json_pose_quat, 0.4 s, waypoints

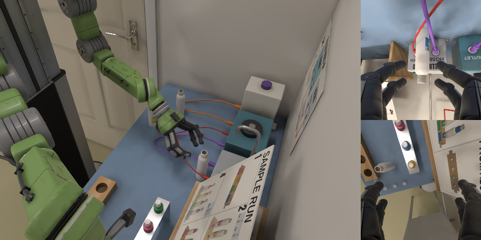R 539 -417 276, 5 3 -100, 97 -22 4, 126, tips 18 -74 147, 18 74 147, -18 74 147, -18 -74 147. L 520 54 127, 80 -21 -56, 26 97 0, 52, tips 19 34 146, 18 -34 146, -18 -34 146, -18 34 146. Base. Camera 710 -512 867, -27 65 -71, 91 41 3
{"right": {"position": [0.539, -0.417, 0.276], "rotation": [0.003, 0.780, 0.625, 0.030], "gripper": 0.126, "thumb": [0.018, -0.074, 0.147], "index": [0.018, 0.074, 0.147], "middle": [-0.018, 0.074, 0.147], "ring": [-0.018, -0.074, 0.147]}, "left": {"position": [0.520, 0.054, 0.127], "rotation": [0.466, 0.114, 0.875, -0.062], "gripper": 0.052, "thumb": [0.019, 0.034, 0.146], "index": [0.018, -0.034, 0.146], "middle": [-0.018, -0.034, 0.146], "ring": [-0.018, 0.034, 0.146]}, "base": [0.000, 0.000, 0.000]}

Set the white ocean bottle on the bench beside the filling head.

{"left": {"position": [0.478, 0.036, 0.187], "rotation": [0.467, 0.114, 0.875, -0.062], "gripper": 0.080, "thumb": [0.019, 0.048, 0.146], "index": [0.018, -0.048, 0.146], "middle": [-0.018, -0.048, 0.146], "ring": [-0.018, 0.048, 0.146]}}
